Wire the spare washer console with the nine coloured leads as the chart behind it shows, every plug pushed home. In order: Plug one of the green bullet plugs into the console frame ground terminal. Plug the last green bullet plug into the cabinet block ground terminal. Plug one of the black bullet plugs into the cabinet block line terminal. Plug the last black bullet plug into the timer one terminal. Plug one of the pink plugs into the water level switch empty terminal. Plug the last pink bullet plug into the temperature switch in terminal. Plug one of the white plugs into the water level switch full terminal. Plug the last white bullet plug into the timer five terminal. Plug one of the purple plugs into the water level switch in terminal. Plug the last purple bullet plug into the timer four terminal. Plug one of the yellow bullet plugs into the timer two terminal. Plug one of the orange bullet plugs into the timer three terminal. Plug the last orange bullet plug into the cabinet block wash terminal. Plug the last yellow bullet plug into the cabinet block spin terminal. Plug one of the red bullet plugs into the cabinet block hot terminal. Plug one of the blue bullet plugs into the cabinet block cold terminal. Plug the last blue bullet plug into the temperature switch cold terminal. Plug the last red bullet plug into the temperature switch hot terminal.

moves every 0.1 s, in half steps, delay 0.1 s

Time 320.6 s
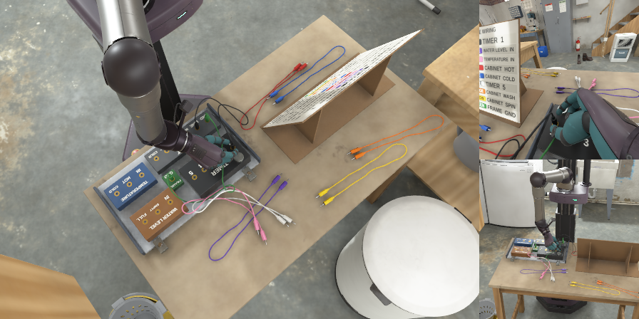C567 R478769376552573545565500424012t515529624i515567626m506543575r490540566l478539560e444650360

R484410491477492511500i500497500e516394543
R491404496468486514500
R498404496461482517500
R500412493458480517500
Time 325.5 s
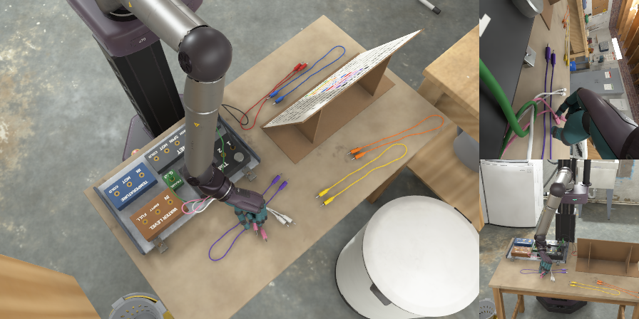C567 R495786325512581442599495513010t511528625i515562625m506543574r490540566l478539560e475661374

Ri501495500
Ri501494500
Ri501494500
Rt504508499i501495498m500500499
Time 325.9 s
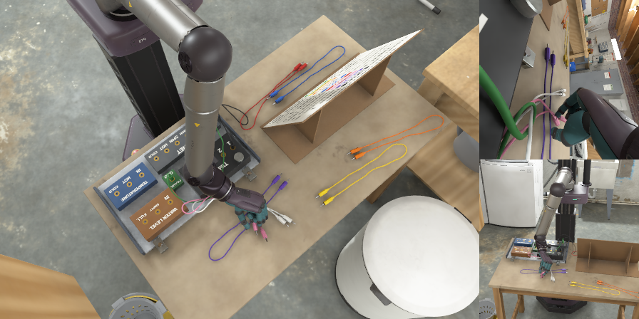C567 R495786325513581442599494514010t511526625i516559626m506543574r490540566l478539560e475661374

Rt505513498i502490497m500500497r500500497l501501498
Rt504514497i502489496
Rm500500497r500500497l501500497
Rm500500497r500500497l501500498
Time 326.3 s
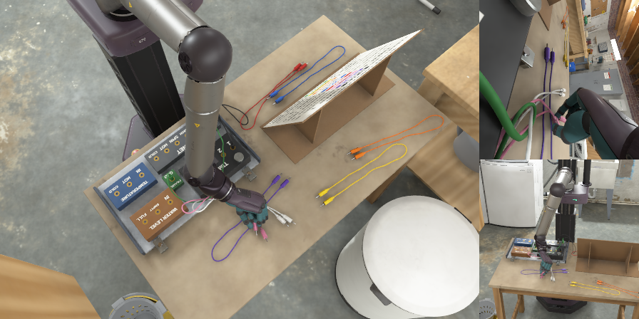C567 R495786325513581442599494514002t513533624i516556626m506543572r490540564l479540558e474661374

Rm500500497r500500497l500500498
Rm500500497r500500497l500500498
Rm500500497r500500497l500500498
Rm500500497l500501498
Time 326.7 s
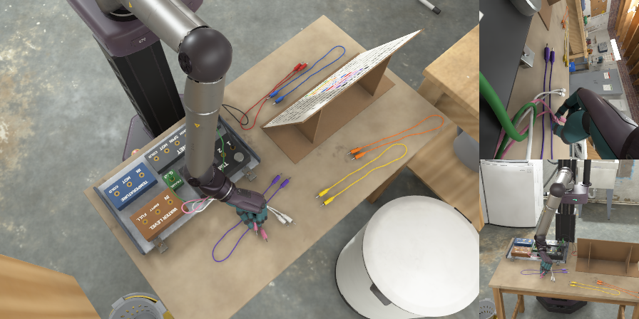C567 R496786325513581442599493514001t513534623i516556626m506544568r490540560l479540555e474661374

Rm500500497r500501497l500501498
hold
Rm500500497l500501498
R497500500500500500500
Rm500501498r499501499
